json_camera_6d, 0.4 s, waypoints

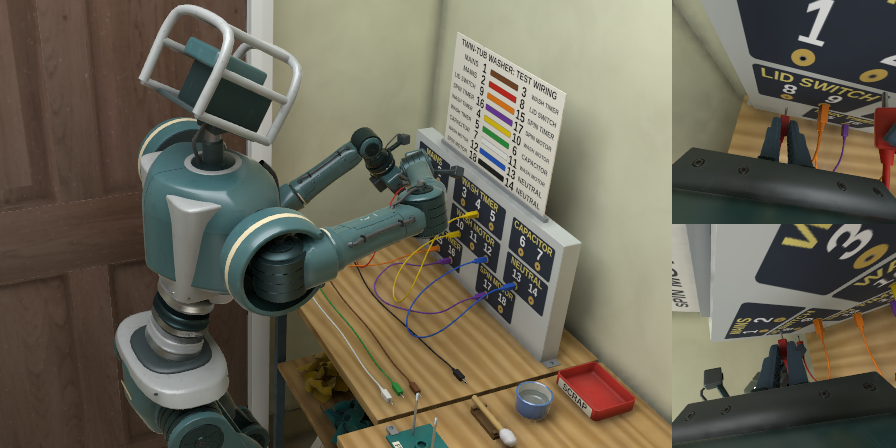R 209 -100 2087, 17 10 98, 22 97 -13, 11. L 175 -64 2181, 50 60 63, 41 47 -78, 11. Base. Camera 1149, 5 -87 -49
{"right": {"position": [0.209, -0.100, 2.087], "rotation": [0.962, -0.236, -0.141, 0.218, 0.967, -0.133], "gripper": 0.011}, "left": {"position": [0.175, -0.064, 2.181], "rotation": [0.765, -0.644, 0.007, 0.407, 0.474, -0.781], "gripper": 0.011}, "base": [0.000, 0.000, 0.000]}

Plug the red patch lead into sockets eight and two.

{"right": {"position": [0.221, -0.102, 2.097], "rotation": [0.962, -0.235, -0.141, 0.217, 0.967, -0.133], "gripper": 0.000}, "left": {"position": [0.189, -0.066, 2.191], "rotation": [0.765, -0.644, 0.007, 0.407, 0.474, -0.781], "gripper": 0.000}, "base": [0.000, 0.000, 0.000]}
